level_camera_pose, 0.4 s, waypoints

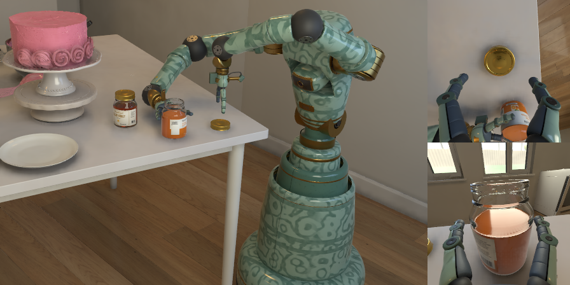R -84 621 1495, 45 0 -90, -90 0 -45, 83, tips 0 -50 97, 0 49 97. L 48 608 1561, 0 100 0, 17 0 -99, 76, tips 0 44 96, 0 -43 97. Camera 1438, 2 42 91, 100 -5 0
R479655624545500410410500455083t500500500i500500500 L512652640500600500517500401076t500500500i500500500

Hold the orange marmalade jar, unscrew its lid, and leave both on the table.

R475654632 L512646640500600500517500401077i500499500
